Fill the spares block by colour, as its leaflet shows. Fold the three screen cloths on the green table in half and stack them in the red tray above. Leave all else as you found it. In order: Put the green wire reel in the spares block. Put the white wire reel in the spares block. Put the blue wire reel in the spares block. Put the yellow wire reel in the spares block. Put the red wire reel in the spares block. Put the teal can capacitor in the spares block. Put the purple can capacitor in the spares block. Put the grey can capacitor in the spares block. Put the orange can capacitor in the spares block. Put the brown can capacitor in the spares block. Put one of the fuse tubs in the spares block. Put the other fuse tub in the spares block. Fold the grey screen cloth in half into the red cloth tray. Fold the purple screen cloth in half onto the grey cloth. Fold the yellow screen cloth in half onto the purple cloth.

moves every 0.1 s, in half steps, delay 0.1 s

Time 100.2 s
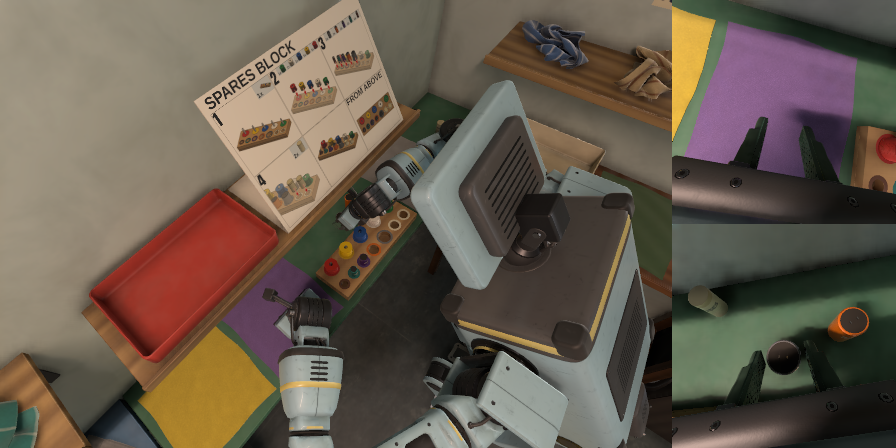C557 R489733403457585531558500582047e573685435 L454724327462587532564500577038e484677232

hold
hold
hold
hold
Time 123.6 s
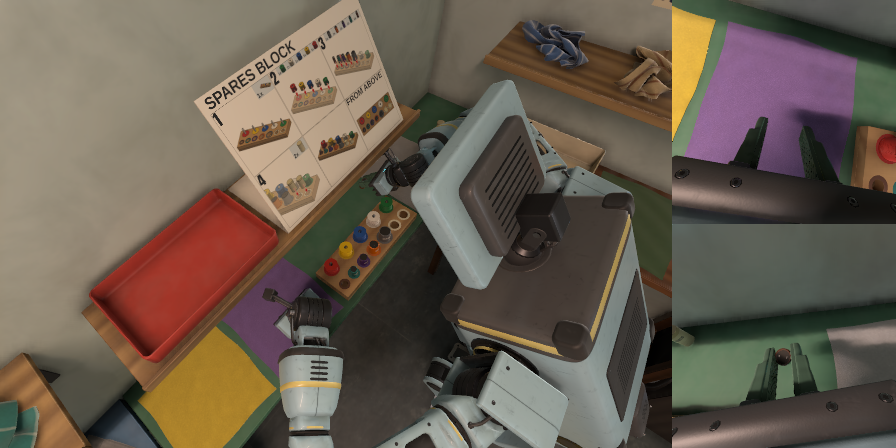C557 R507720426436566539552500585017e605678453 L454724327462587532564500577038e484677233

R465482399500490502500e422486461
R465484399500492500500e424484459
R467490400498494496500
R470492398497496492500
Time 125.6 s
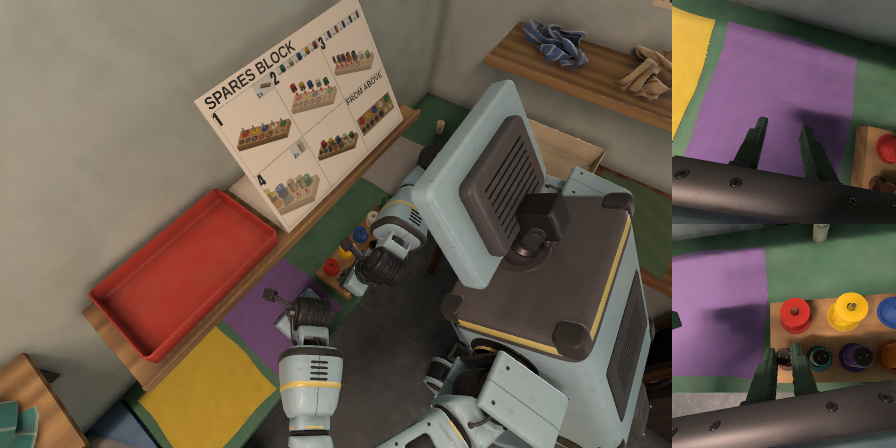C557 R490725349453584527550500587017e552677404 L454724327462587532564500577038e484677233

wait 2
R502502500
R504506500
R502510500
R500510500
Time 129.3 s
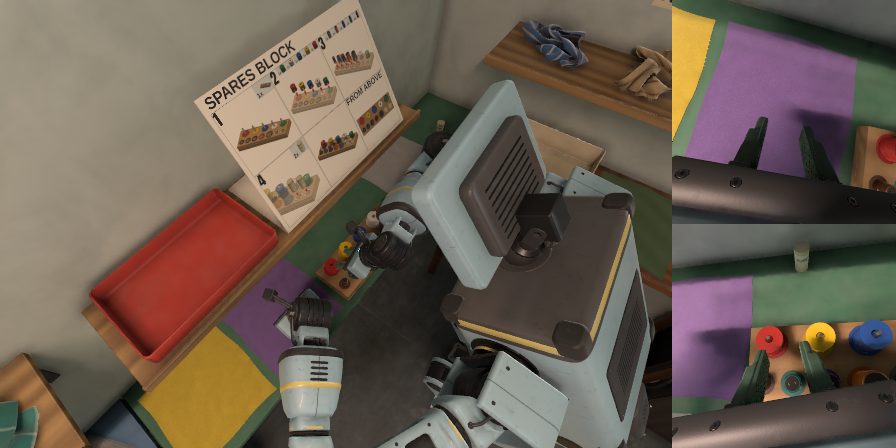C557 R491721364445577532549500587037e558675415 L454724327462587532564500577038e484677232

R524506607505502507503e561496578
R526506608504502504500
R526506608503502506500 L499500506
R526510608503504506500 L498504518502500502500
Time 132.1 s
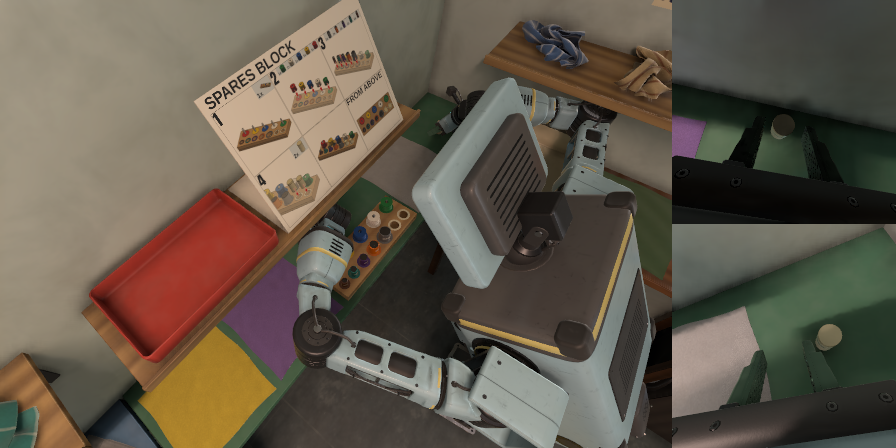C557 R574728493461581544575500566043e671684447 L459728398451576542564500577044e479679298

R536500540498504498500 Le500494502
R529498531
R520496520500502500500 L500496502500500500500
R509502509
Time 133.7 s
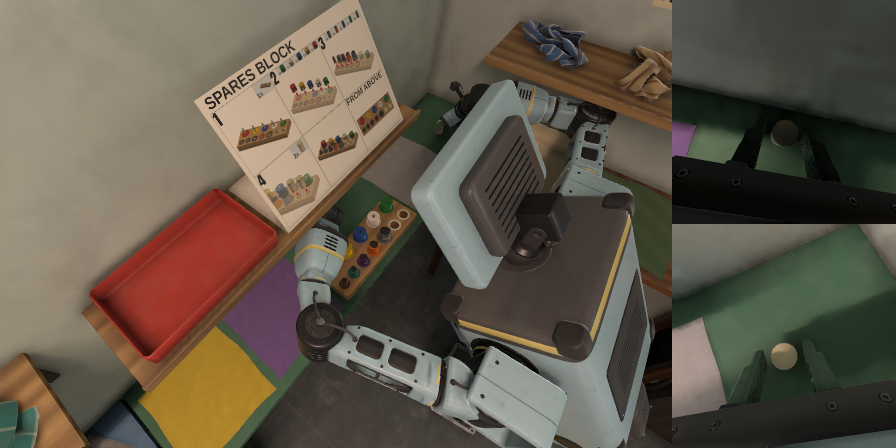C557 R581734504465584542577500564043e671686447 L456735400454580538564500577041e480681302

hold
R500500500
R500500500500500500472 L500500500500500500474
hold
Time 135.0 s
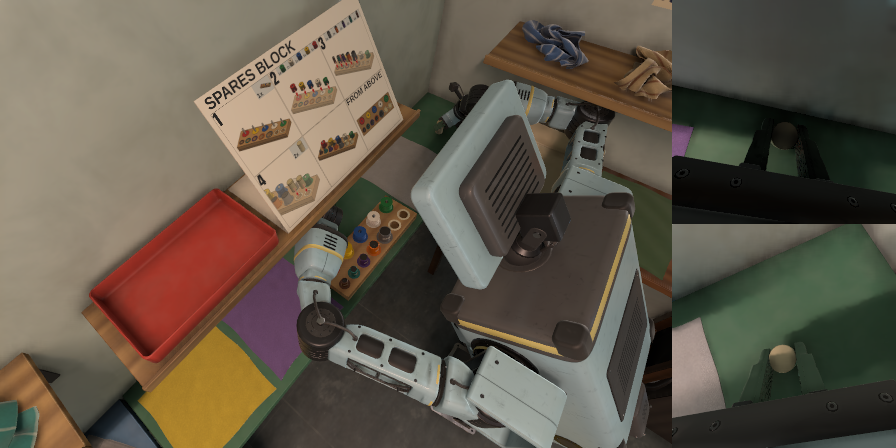C557 R581735504465584542577500564026e670686448 L456735400454580539564500577026e480682302

L531470490509502511500
L548472487511504511500
L562476485509506511500
L568476486509508511500
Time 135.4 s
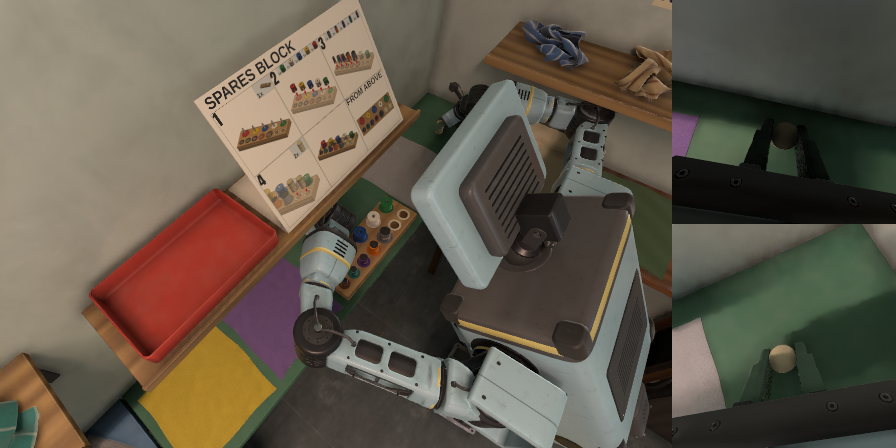C557 R581735504465584542577500564026e670686448 L463729398450574544566499575026e479679298

L572476488509508509500e499484492
L573470494507508507500e504480504
L576466503504508504500e508478517
L580464507502508504500e513476528
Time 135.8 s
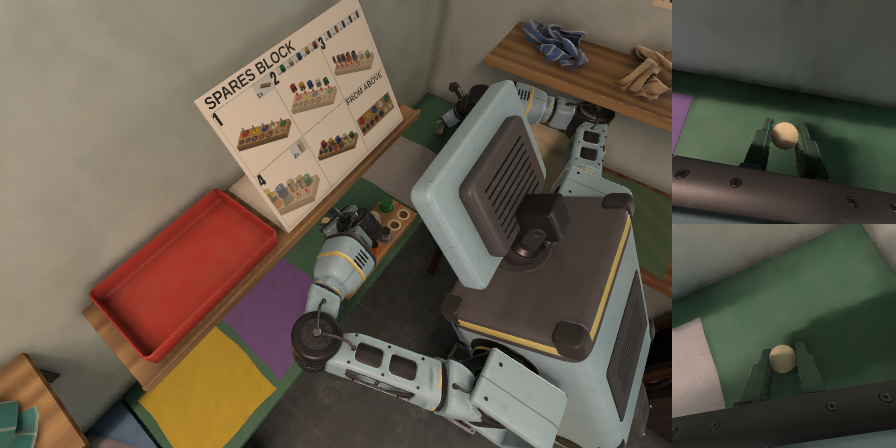C557 R581735504465584542577500564026e670686448 L479723396447567552570499571026e478676296

L581464509502508502500e515474530
L581474509498506498500
L583484512493506493500
L587490514489506491500
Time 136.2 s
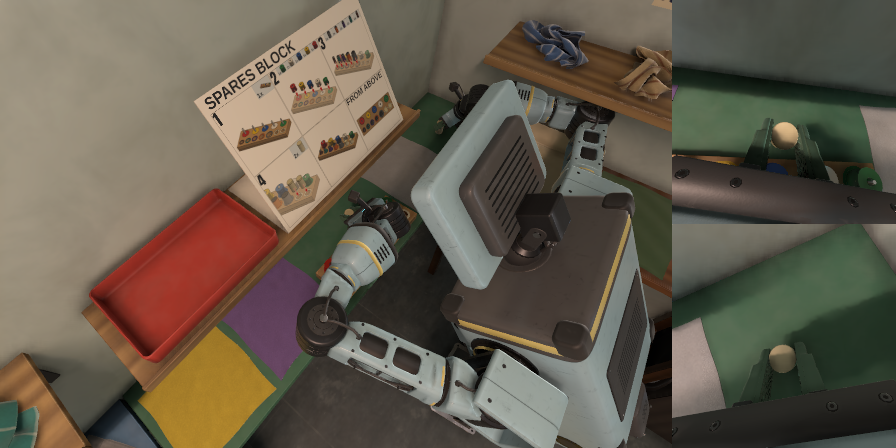C557 R581735504465584542577500564026e670686448 L496716398450566555574500568026e482671303

L585494512489504491500
L580498507489502491500
L572502500489502491500
L569504496491502493500
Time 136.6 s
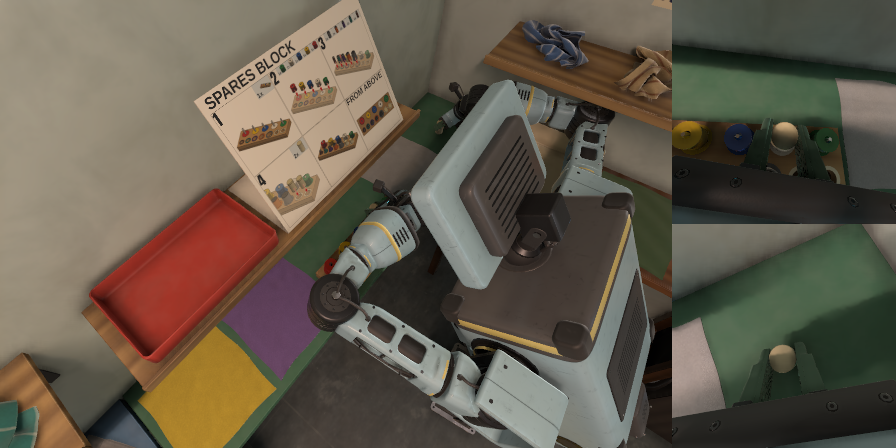C557 R581735504465584542577500564026e670686448 L514714400456574551576500565026e488668314

L563508493491500493500
L549516496493500493500
L530524497494500495500
L514534498496500498500
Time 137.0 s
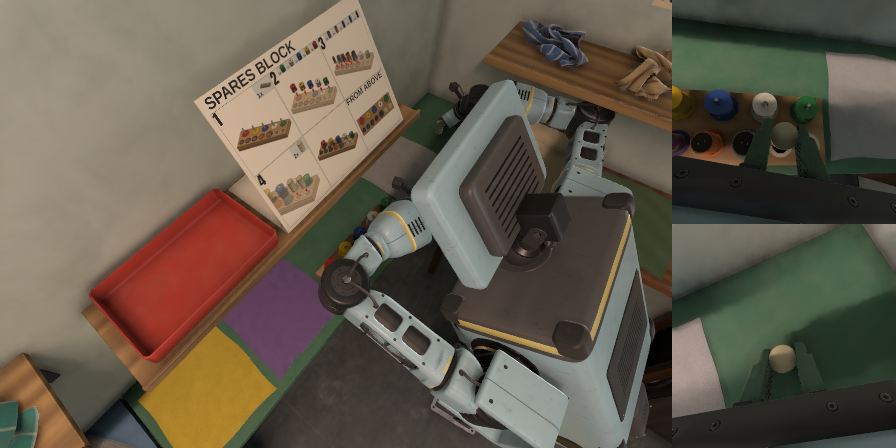C557 R581735504465584542577500564026e670686448 L528716399460579547576500565026e493668321

L502540500498500498500
L498534502498500498500
L496524502
L498512500
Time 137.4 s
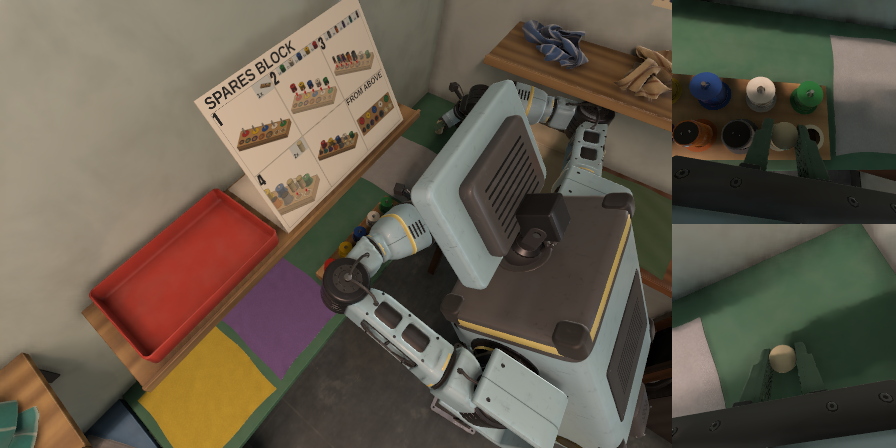C557 R581735504465584542577500564026e670686448 L529724399462581545576500565026e493672323

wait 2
L500500500
hold
L502504502
L502508502
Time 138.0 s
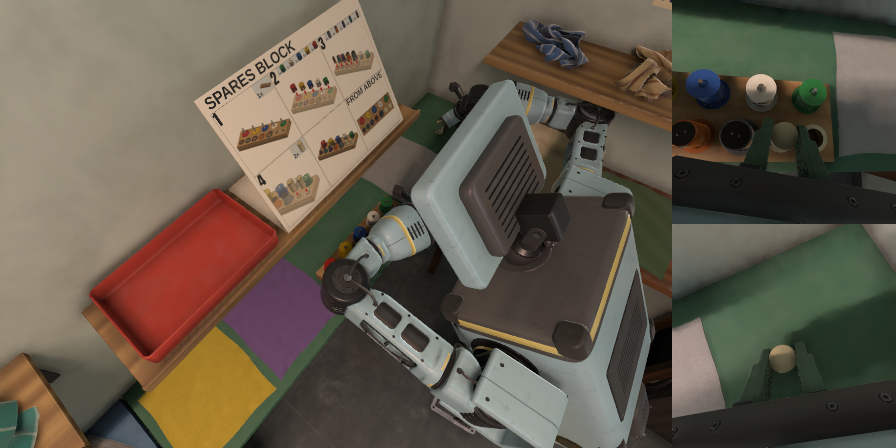C557 R581735504465584542577500564026e670686448 L529725399462581545576500565026e493673323

L500510502
L500510500
L500512500
L500512500
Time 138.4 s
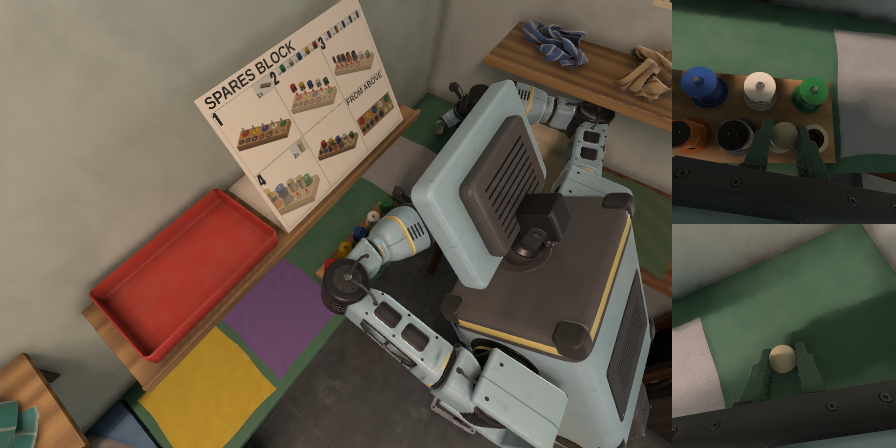C557 R581735504465584542577500564026e670686448 L529727399462581545576500565026e493674323

L500512500
L500510500
L500510500
L500510500e500498500
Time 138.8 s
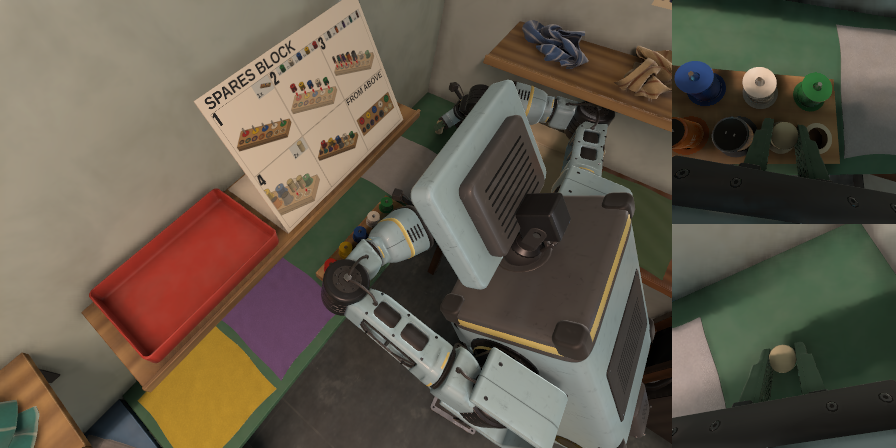C557 R581735504465584542577500564026e670686448 L529730399462581545576500565026e493676323

L500510500
L500510500
L500512500
L500510500
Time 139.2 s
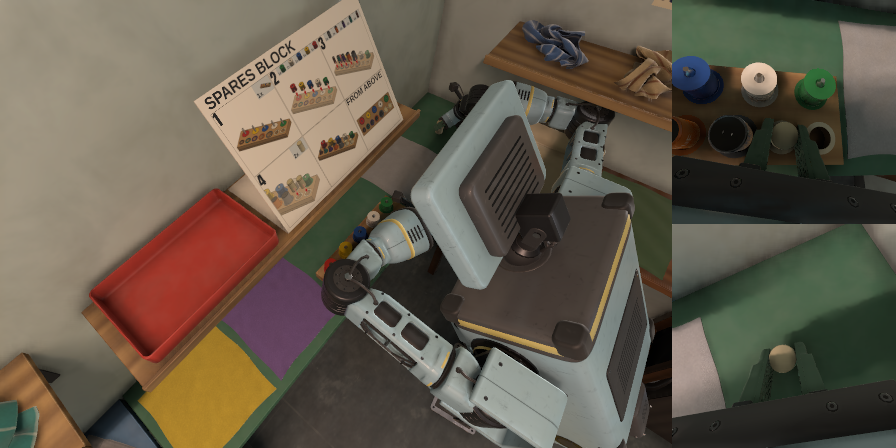C557 R581735504465584542577500564026e670686448 L529732399462581545576500565026e493676323

L500500500
hold
hold
hold
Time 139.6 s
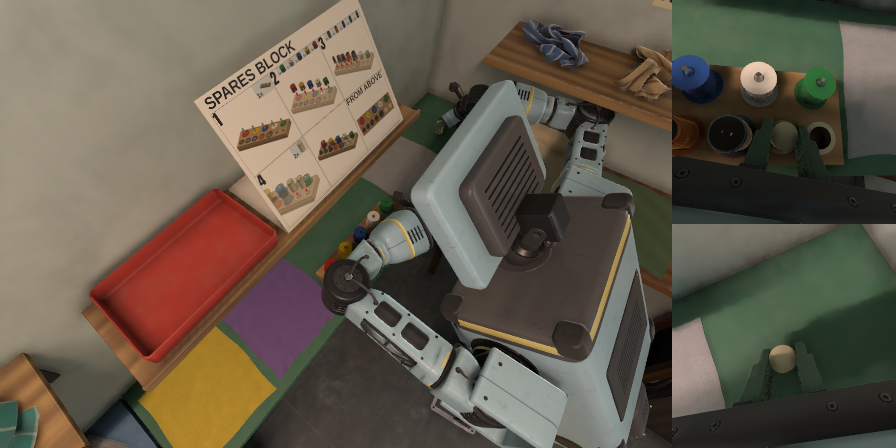C557 R581735504465584542577500564026e670686448 L529732399462581545576500565026e493676324

hold
hold
L500500500500500500510
L500500500500500500509
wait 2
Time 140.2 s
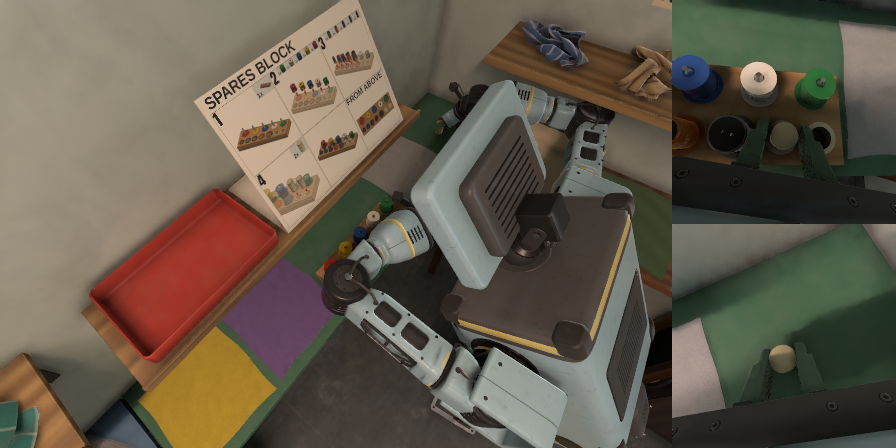C557 R581735504465584542577500564026e670686448 L529732399462581545576500565035e493676324

L500498500
L500488498
L500476498
L500464496
R500498500 L499460492500496500503
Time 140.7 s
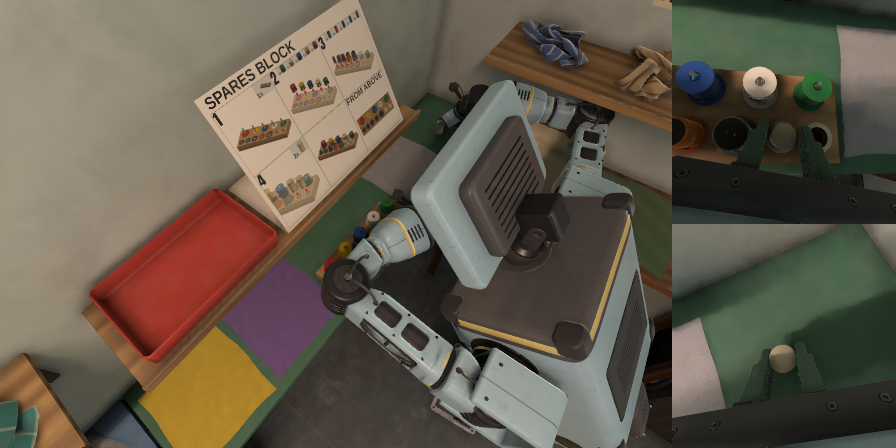C557 R581735504465584542577500564026e670686448 L529728399462581545576500565035e493675323

R498490496 L490462479500488500500
R493482489502500502500 L478470461498478498500
R481480474504500502500 L470478448498472498500
R466482460504498502500 L464484446500468496503
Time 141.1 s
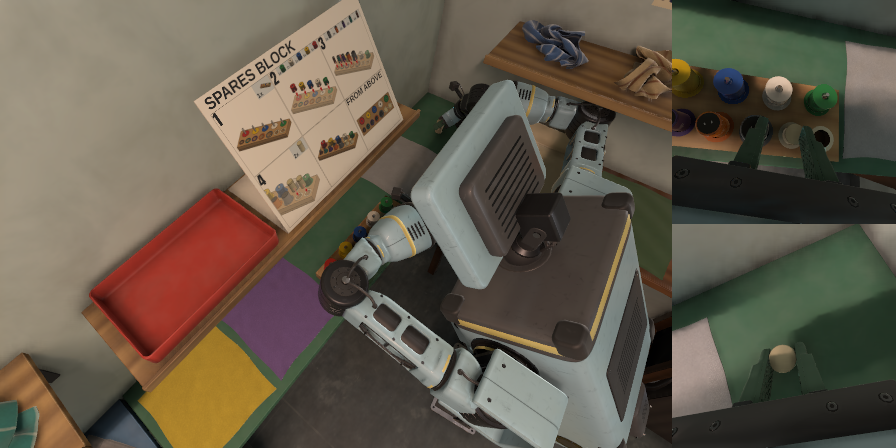C557 R580733502464583543577500564026e670686448 L526721393458581540568499573038e492671321

R450490446504496502500 L467488452505468493500
R439498437504496502500 L472492463509468491500
R435502434504496504500 L475496469511470489500
R435500434504496504500 L477498471512470487503
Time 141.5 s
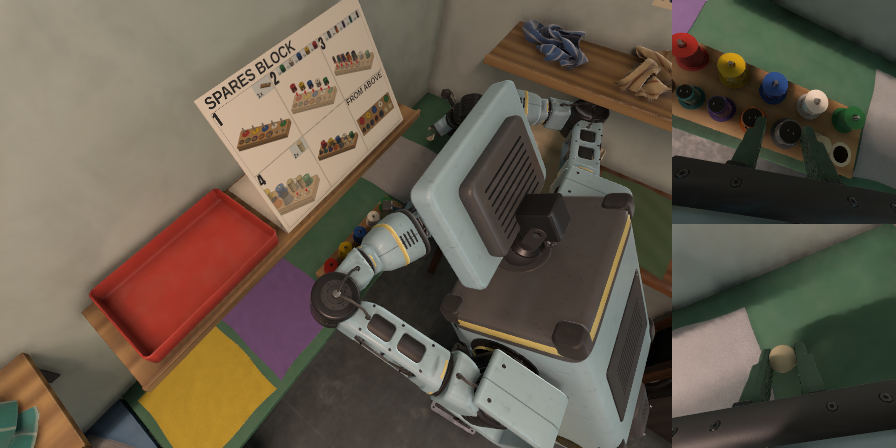C557 R568731490461581544575500566026e667685449 L520718383454582533549492587041e488670314

R439500433504496502500 L479498473514470487500
R442500429504494502500 L479498473514470487500
R450500424504494502500e456494515 L477496475514472485500
R455498420502496502500 L477496475514472485500
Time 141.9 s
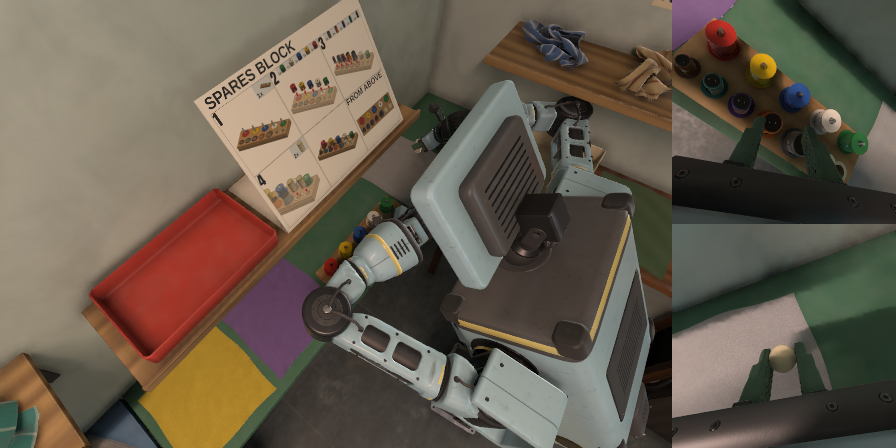C557 R556731475458579545573500569026e658686453 L515718377455583532527479594044e484673308

R455496420502496502500 L477498473514472487500
R457500419502494502500 L479498473516470488504e486504466
R457500419e438498513 L477498475516470488500e486506464
R459498419500496500500e428494510 L477496473514472487500
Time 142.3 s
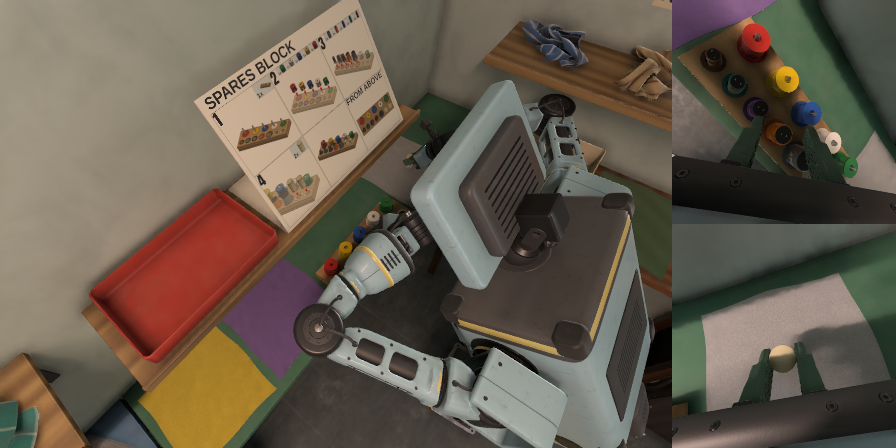C557 R546731457455577545570500571026e647686456 L510717372456584532503466594048e480675300

R467492422500496500500e433492506 L477496473514472487500
R479488421500496498500 L479498473514470485500
R491482422498498498500 L479498473514470487500
R499478423496500498500 L479496475514472487504
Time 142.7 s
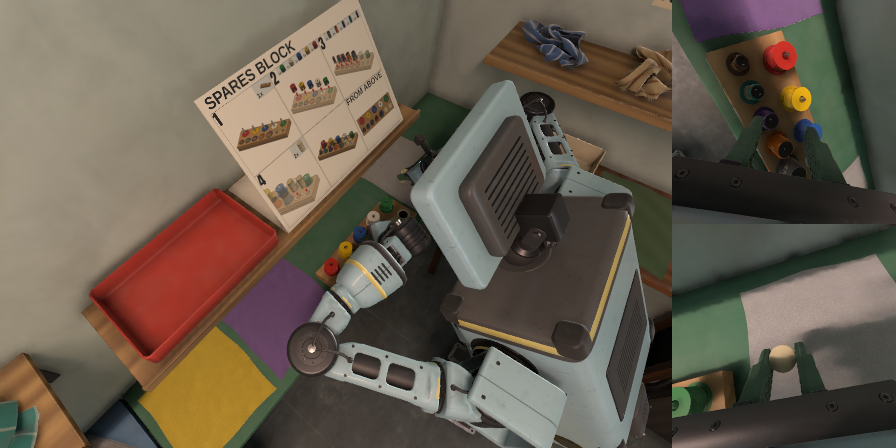C557 R541728440454577544569500573026e633684458 L505717366458585531479458588048e477678293

R505478426494500495500 L479498475514472487500
R502480430494500495500e444478494 L477498473514472485500
R497488437496500496500 L477496473516472486500
R494498445496500496500 L479496473516470488500
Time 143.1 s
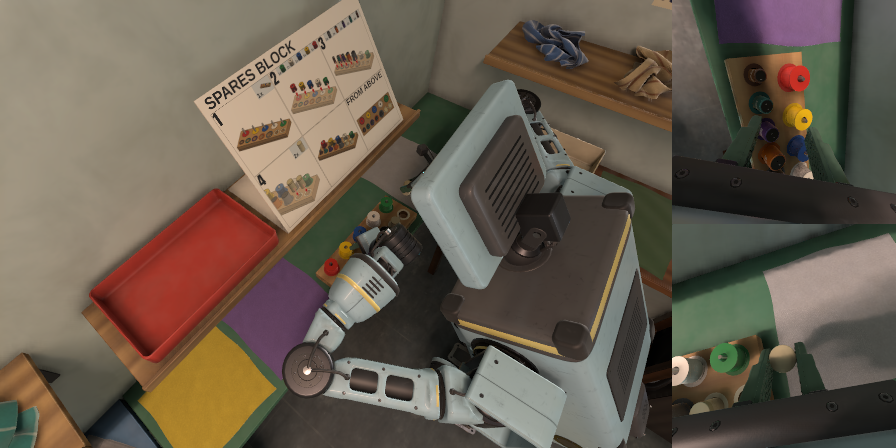C557 R541724424456580541569500573026e621681457 L500716360460586531457452576052e475680284

R491502453496500496500 L479498475514470487500
R491504455496500496500 L478498477512472487503
R489504454496498496500 L482498480511478489500
R491504457496500496500 L487498486509486493500
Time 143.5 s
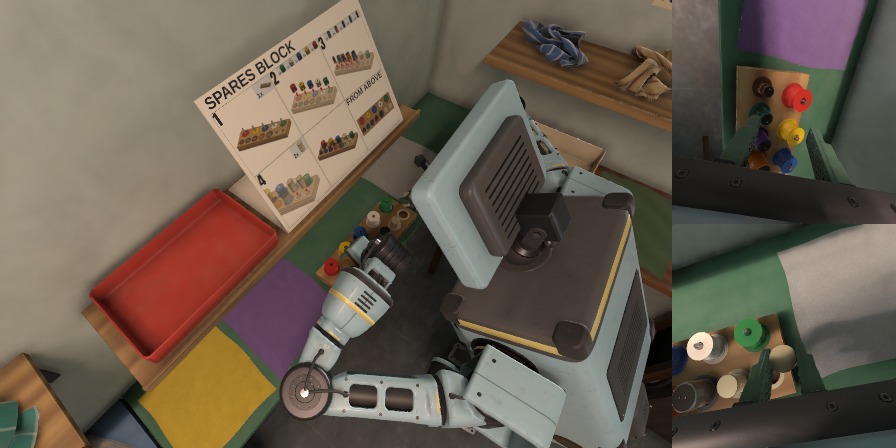C557 R539724413459582539569500573026e609680455 L496715355461587532437450560055e474683276

R492502467496500498500 L495498493
R495502477498500498500 L498500498500498500500
R497502488
hold
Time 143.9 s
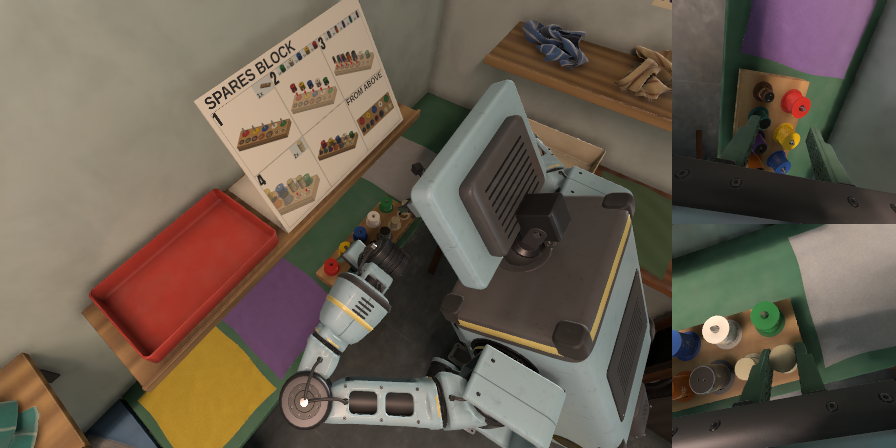C557 R538725407460584537568500573026e601680452 L494715354461586532434450555055e474684273

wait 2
R500502502
R498506502
R496508502
R498510502e500500500
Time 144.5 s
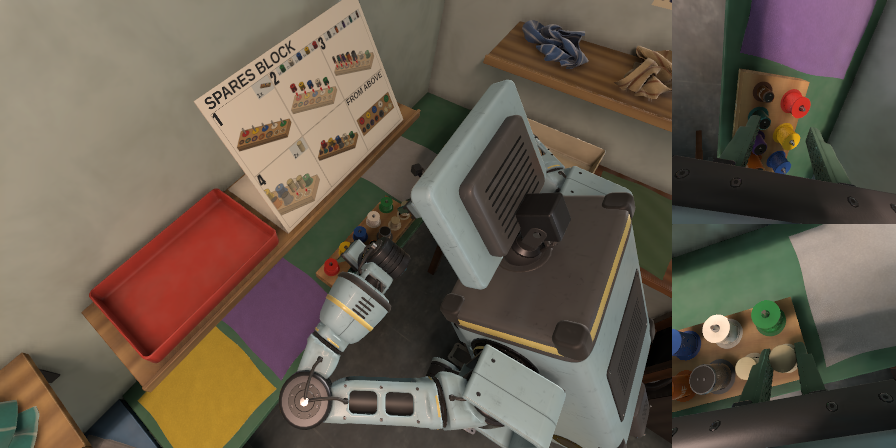C557 R538725407460584537568500573026e600680452 L494715354461586532434450556055e474684273

R500510500e500500500
R500510500e500504500
R500510500e500504500
R500510500
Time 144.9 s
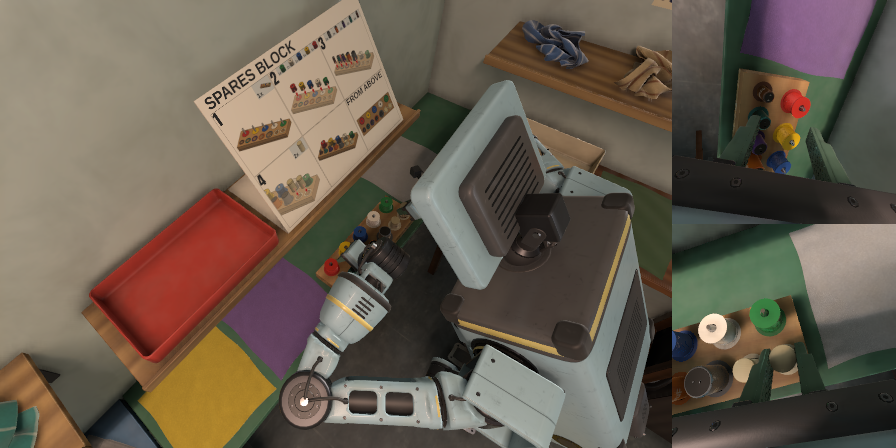C557 R537728407460584537568500573026e600681452 L494715354461586532434450556055e474684273

R502510500
R502512500
R500512502
R500510502
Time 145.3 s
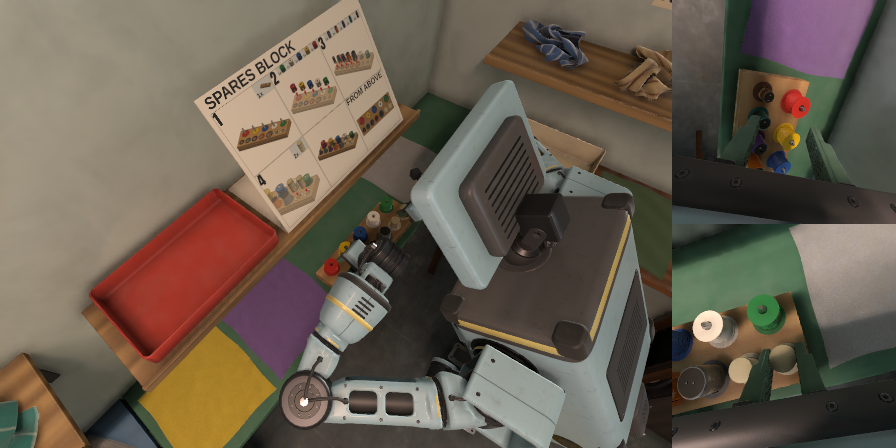C557 R537730407460584537568500573026e600682452 L494715354461586532434450556055e474684273

R500510500
R502512500
hold
R500500500
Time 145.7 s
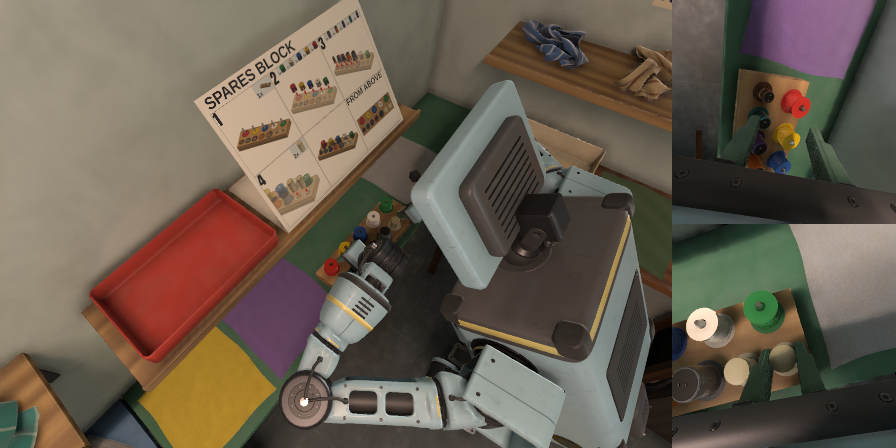C557 R537732407460584537568500573026e600684452 L494715354461586532434450556055e474684273

hold
hold
hold
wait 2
R500500502500500500510 L503500508502502502500
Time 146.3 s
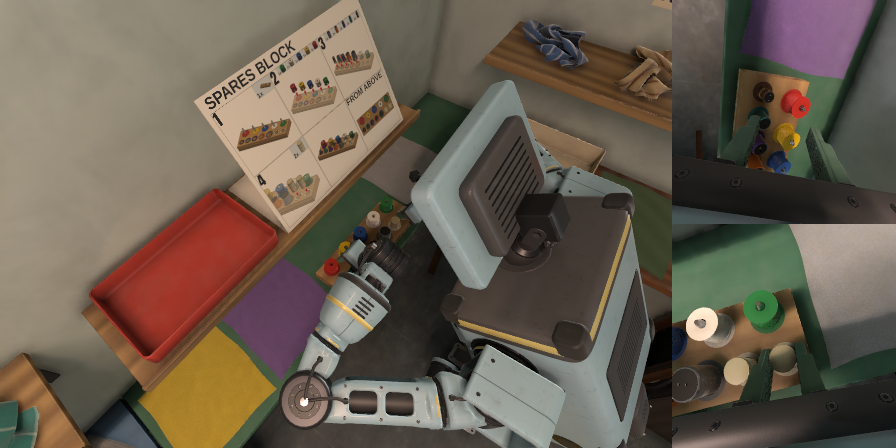C557 R537732407460584537568500573026e600684452 L494715354461586532434450556055e474684273

R500498502500500500509 L506502519504504502496
R500492500 L510504531506506505500
R500482500 L513504544505508507497
R502470500 L516504550507508509500
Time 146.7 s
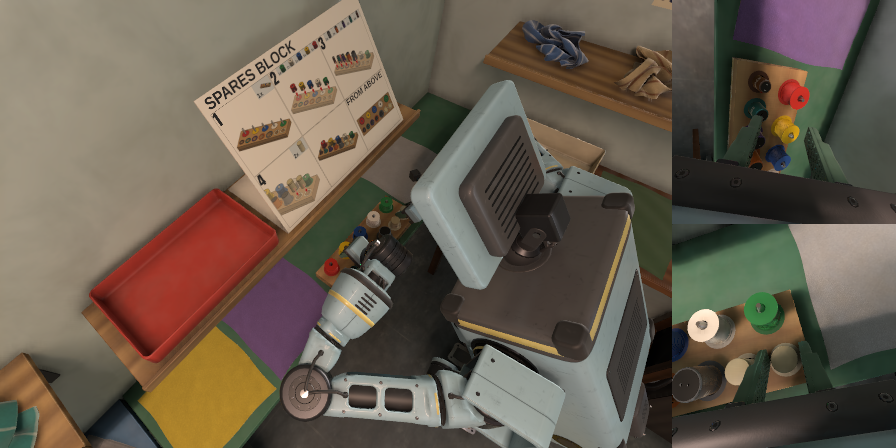C557 R537731407460584537568500573035e600683452 L496716359460584536437446556048e474685276

R501462506500498500505 L516504552509510509496
R504468519502492502500 L516504554509510509500
R506478533502486504510 L516504554509510507497
R511488548502480504500 L518504552509510507500
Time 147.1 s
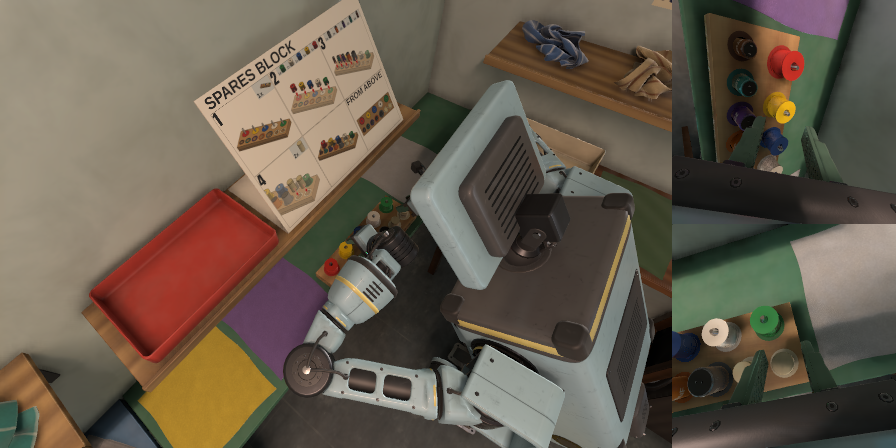C557 R538724410458583536565500576046e603680453 L499717370458579544445439557041e475686285

R512492554504476504503 L515504546509508507500
R511496544504480504500 L512502536507506507500
R508498531502486502500 L507502523504504504500e504494517
L503500510
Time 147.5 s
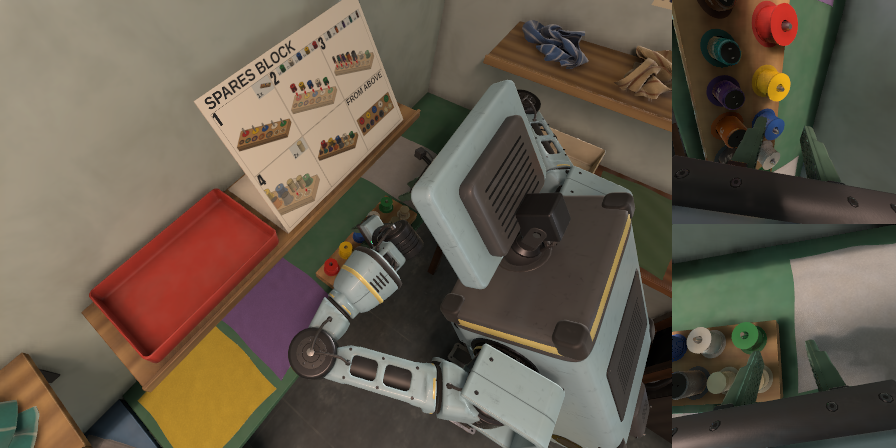C557 R540722420450581531553500585050e621681457 L502717379456575550451433556041e477688292

hold
R500500500 L500500500
hold
hold
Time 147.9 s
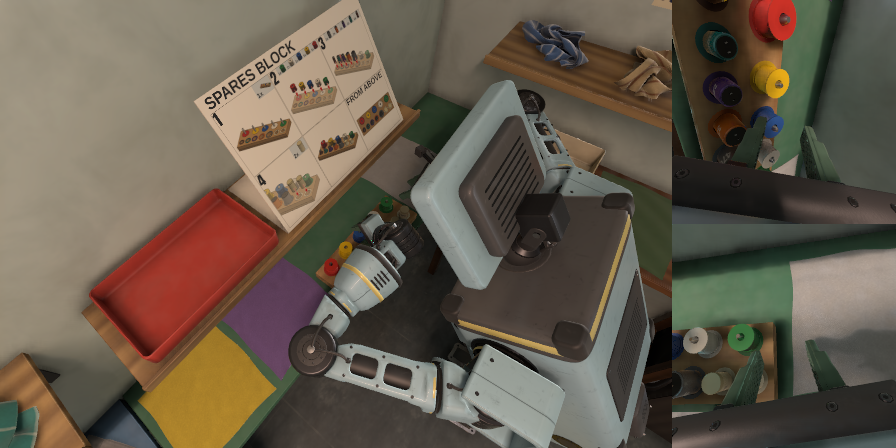C557 R540722421450581530552500586050e624682458 L503717380456574551452433556041e477686294

R498500500502498500500
R498500502502496498500
R498502504504492496500
R495502506507488495500
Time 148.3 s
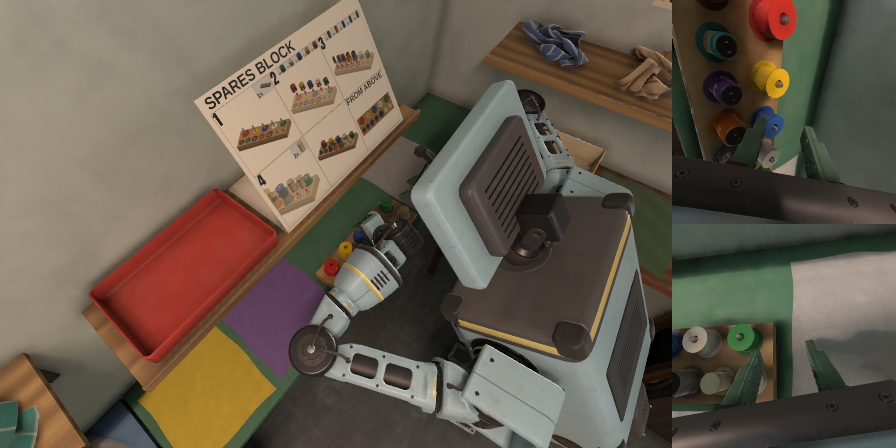C557 R540722421450581530550499587050e624682458 L503717380456574551452433556041e477686294

R493502507509484493500
R491502509509480491500
R490504513511476489500
R490504515513474489500e502508500
